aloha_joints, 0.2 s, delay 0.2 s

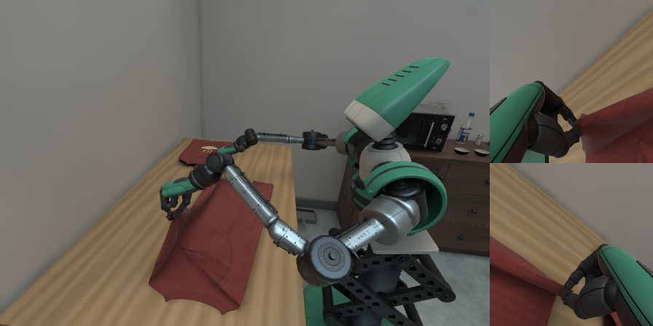R joints 79 47 -62 87 44 -60 41, 702 -242 867, 18 0 -98, 98 -1 18, 0, tips 15 40 123, 16 55 125, 7 45 63, -10 43 56, -22 42 51. L joints 81 46 -44 88 43 -79 27, 689 301 980, 17 11 -98, -98 -4 -18, 0, tips 15 -40 122, 16 -55 124, 6 -45 62, -10 -43 56, -22 -42 51. Torso joints 164. Base. Camera 386 873 1434, 16 -89 -42, -98 -19 4
[1.407, 0.803, -0.761, 1.533, 0.747, -1.382, 0.475, 0.00, 0.015, -0.040, 0.122, 0.016, -0.055, 0.124, 0.006, -0.045, 0.062, -0.010, -0.043, 0.056, -0.022, -0.042, 0.051, 1.380, 0.826, -1.076, 1.524, 0.768, -1.056, 0.708, 0.00, 0.015, 0.040, 0.123, 0.016, 0.055, 0.125, 0.007, 0.045, 0.063, -0.010, 0.043, 0.056, -0.022, 0.042, 0.051, 0.164, 0.000, 0.000, 0.000]

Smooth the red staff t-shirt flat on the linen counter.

[1.288, 0.920, -0.736, 1.764, 0.673, -1.390, 0.653, 0.00, 0.017, -0.046, 0.120, 0.017, -0.048, 0.121, 0.006, -0.045, 0.063, -0.010, -0.043, 0.056, -0.021, -0.041, 0.051, 1.329, 0.882, -1.070, 1.622, 0.688, -1.011, 0.790, 0.00, 0.016, 0.049, 0.120, 0.018, 0.046, 0.121, 0.007, 0.045, 0.063, -0.010, 0.043, 0.056, -0.021, 0.042, 0.051, 0.164, 0.000, 0.000, 0.000]
